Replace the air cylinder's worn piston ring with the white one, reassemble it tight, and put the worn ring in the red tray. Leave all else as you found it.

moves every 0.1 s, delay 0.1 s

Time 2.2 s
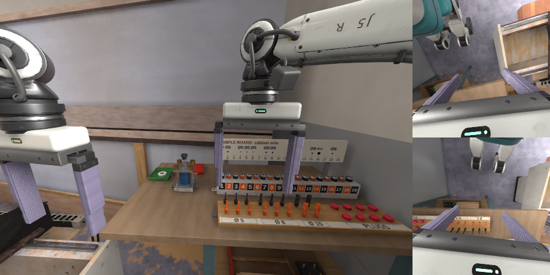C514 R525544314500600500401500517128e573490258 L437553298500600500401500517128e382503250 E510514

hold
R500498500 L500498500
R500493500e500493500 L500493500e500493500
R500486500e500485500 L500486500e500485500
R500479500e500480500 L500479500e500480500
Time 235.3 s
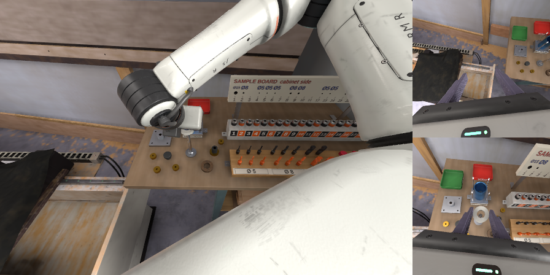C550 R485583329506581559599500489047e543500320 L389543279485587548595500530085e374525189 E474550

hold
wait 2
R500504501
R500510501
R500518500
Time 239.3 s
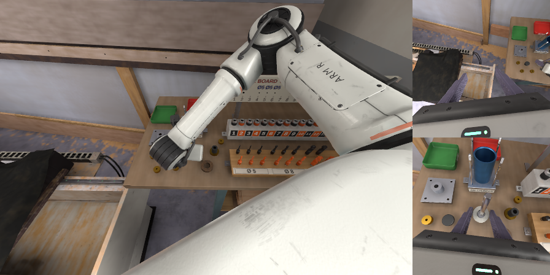C550 R485616329506581559599500490056e533520324 L389542279485587548595500530085e374525189 E474550

hold
hold
hold
hold
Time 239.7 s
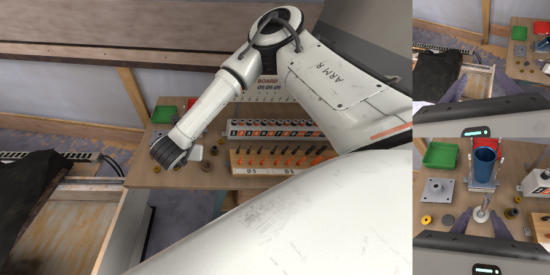C550 R485616329506581559599500490056e533520324 L389542279485587548595500530085e374525189 E474550

hold
hold
hold
R500495500
R500488500
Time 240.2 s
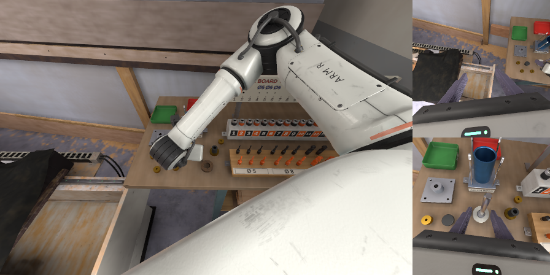C550 R485616329506581559599500489056e533519324 L389542279485587548595500530085e374525189 E474550

R500478500
R500470500e508478497
R500466500
R500464499
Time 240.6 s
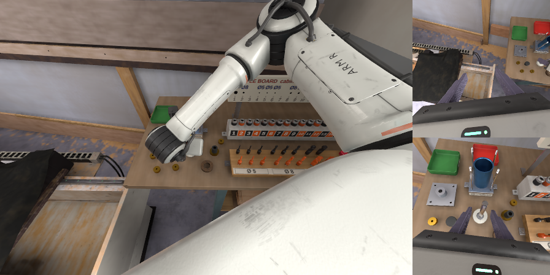C550 R484605329506581559599500490056e537511323 L389542279485587548595500530085e374525189 E474550

R500464500
R500464501
R500466500
R501469500499501500504e510482494
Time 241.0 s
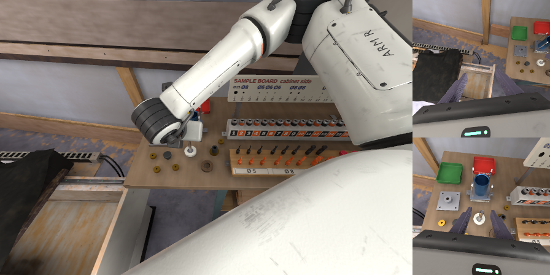C550 R484589329506581559599500490056e542503321 L389542279485587548595500530085e374525189 E474550

R507479500495505501500
R516489501490511502500
R529501501482519505500
R538508501474526508500
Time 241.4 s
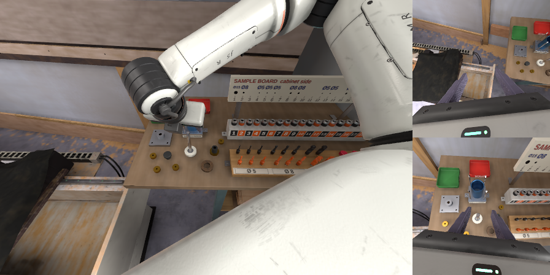C550 R489581329510587548598501478060e553502322 L389542279485587548595499530085e374525189 E474550

R541511500472528512500
R538510500475527514500
R528512500482521511500
R516516500489513507500
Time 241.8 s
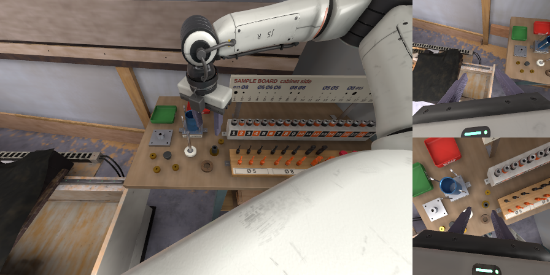C550 R506586330504600507581501441060e580512323 L389542279485587548595499530085e374525189 E474550

R507524500495506503500
R502532501
R500535500e497510504
R500533500e497508503
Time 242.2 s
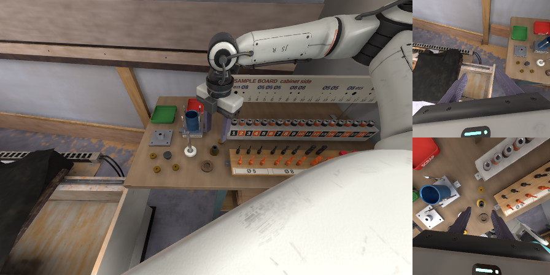C550 R509598330500600500575500434060e583518324 L389542279485587548595500530085e374525189 E474550

R500525500
R500515500
R500506500
R500502500
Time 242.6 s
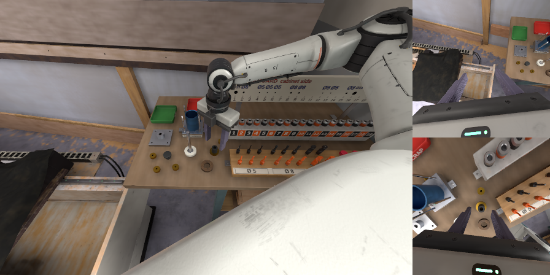C550 R509607330500600500576500435060e582521324 L389542279485587548595500530085e374525189 E474550

hold
hold
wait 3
R500505500
R500512500
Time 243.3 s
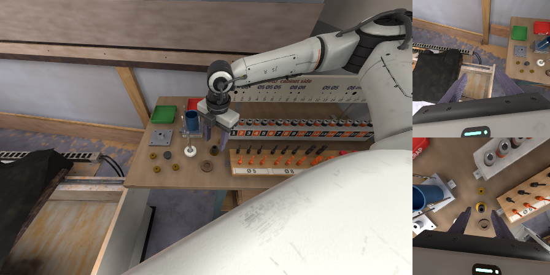C550 R509607330500600500576500435060e581521325 L389542279485587548595500530085e374525189 E474550

R500521500
R500526500
R500522500
R500514500
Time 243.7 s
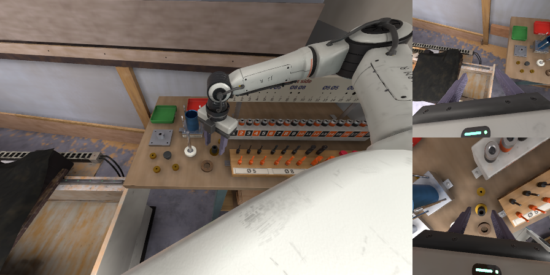C550 R509616330500600500576500434060e580525326 L389542279485587548595500530085e374525189 E474550

R500509500
R500507500
R500504500
hold
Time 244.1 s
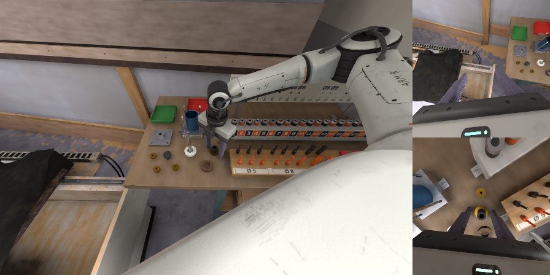C550 R509620330500600500576500435060e579527326 L389542279485587548595500530085e374525189 E474550

hold
R500500500500500500460
R500500500500500500460
R500500500500500500460
R500500500500500500460
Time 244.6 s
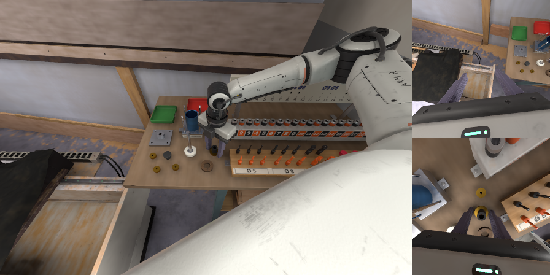C550 R509620330500600500576500435038e579527326 L389542279485587548595500530085e374525189 E474550

R500500500500500500490
R500500500500500500490
R500500500500500500490
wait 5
R500494500
R499485500
R495468499
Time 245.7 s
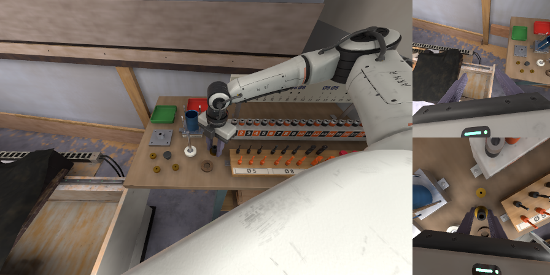C550 R509618330500600500576500434038e580526326 L389542279485587548595500530085e374525189 E474550

R490454499e497478498
R481450499e487476500
R473452499e480476501
R469458498
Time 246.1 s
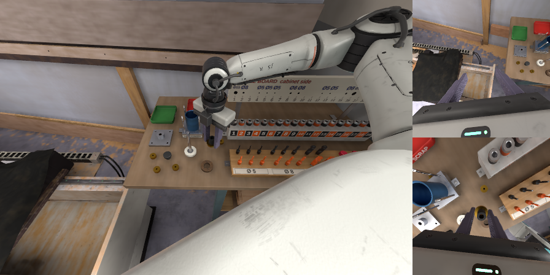C550 R503600329500600500576500435038e575517326 L389542279485587548595500530085e374525189 E474550

R468462498
R469466498
R472470498
R479482498
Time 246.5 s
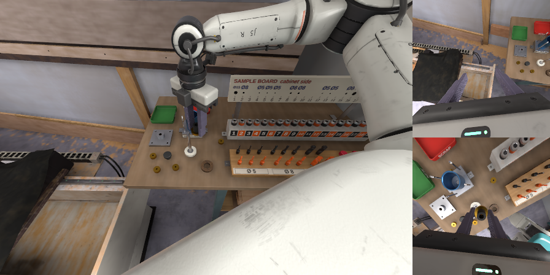C550 R489583328500600500576500435038e563509325 L389542279485587548595500530085e374525189 E474550

R487497499
R494507500
R498511501
R500508500
